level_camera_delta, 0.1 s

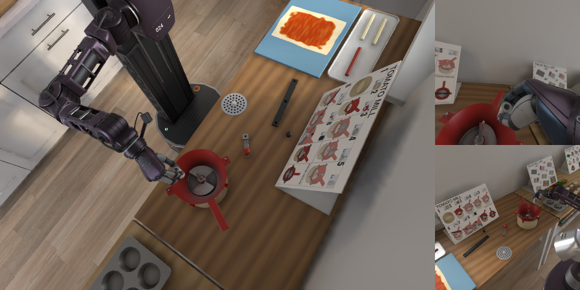R -209 652 196, 50 87 2, 38 -20 -90, 12, tips 13 27 104, 20 50 105, 5 53 105, -8 35 47, -18 34 43. Base. Camera 883, -13 92 38, 99 14 0

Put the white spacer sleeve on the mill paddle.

R528511514496493498488t501516494i499493497m500491496r500500500l500500500 B500500500
